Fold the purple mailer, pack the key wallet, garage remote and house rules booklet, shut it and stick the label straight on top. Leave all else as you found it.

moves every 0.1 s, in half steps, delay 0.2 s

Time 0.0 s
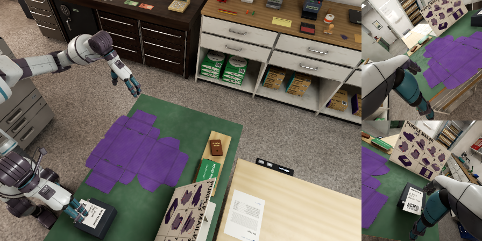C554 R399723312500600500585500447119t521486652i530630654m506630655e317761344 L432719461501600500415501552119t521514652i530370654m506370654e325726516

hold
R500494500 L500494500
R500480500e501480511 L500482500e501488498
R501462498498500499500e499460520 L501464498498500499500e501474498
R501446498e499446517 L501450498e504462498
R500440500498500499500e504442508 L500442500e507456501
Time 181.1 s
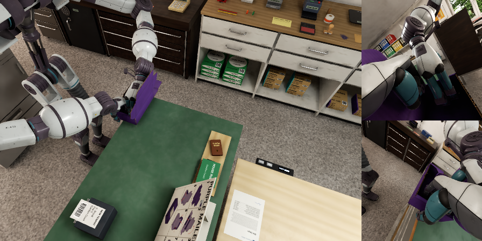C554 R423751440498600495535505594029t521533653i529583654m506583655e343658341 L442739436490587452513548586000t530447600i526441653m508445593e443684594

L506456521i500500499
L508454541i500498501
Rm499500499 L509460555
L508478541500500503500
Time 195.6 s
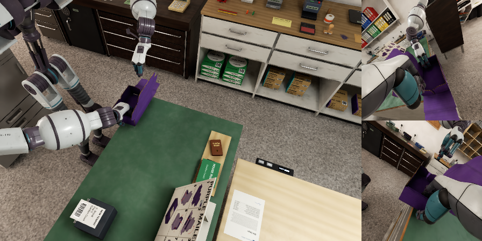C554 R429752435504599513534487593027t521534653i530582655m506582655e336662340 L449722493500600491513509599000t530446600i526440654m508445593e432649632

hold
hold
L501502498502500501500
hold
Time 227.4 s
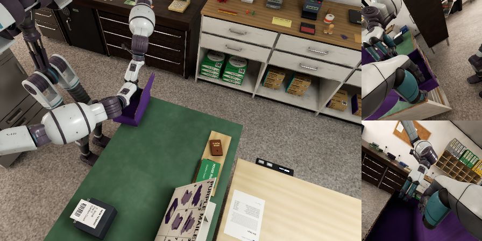C554 R442727451516590541535456583000t530555600i526559653m508554593e339669343 L439739484502600504526495596029t521466653i530418655m506417654e441661616

R484508463 L504452493
R493504486
L500500500
R503500500
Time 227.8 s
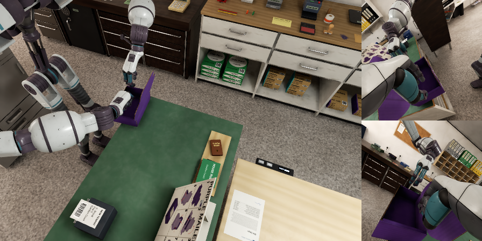C554 R437728441516590541535456583000t530555600i526559653m508554593e328667340 L439726483501600500526500596029t521466653i530418655m506417654e441655619

L500500500
hold
hold
hold
hold
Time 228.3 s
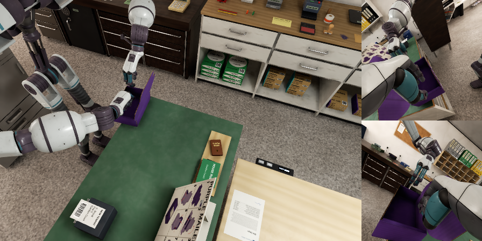C554 R437728440516590541535456583000t530555600i526559653m508554593e328667340 L439726483500600500526500596029t521466653i530418655m506417654e441655618

Lt505498500i500495501m500499501
Lt534484497i502469500m499484505
Lt558460483i504442492m499454505
Lt559439463i507419469m500418488
Lt529428447i506437468m501418473
Lt495439452i503467478
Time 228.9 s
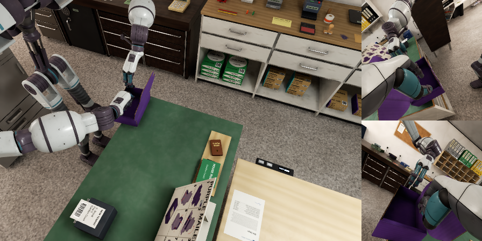C554 R437729440516590541535456583000t530555600i526559653m508554593e328667340 L439726483500600500526500596039t553453651i531389655m505400660e441655618

Lt484463469i501489490m501478484
Lt491487489i499502502m500496497
Lt497507506i492527521m499521513
Lt494526516i489567534m499586518
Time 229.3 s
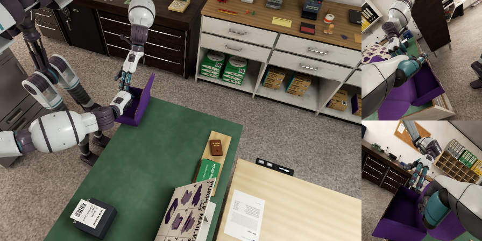C554 R437729440516590541535456583000t530555600i526559653m508554593e328667340 L439726483500600500526500596037t583381597i537328626m506320635e441655618

Lt480543516i490598526m501620478
Lt465554504i497586509m503597450
Lt464547493i500552497m503545443
Lt474532492i501518496m501510471
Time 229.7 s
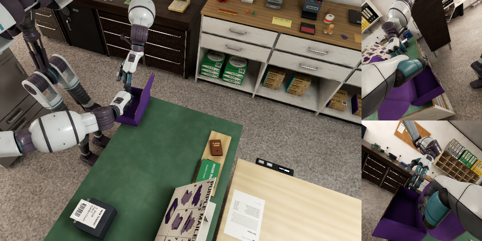C554 R437729440516590541535456583000t530555600i526559653m508554593e328667340 L439726483500600500526500596000t568396607i525387658m506400651e441655618

Lt485516496i500506498m501502490
Lt490505496i500499500m500501497
R502500501496494502500 L503504497503502500500t497500497i500502499
R502502501486482501500 L508512494507504501500t499499497
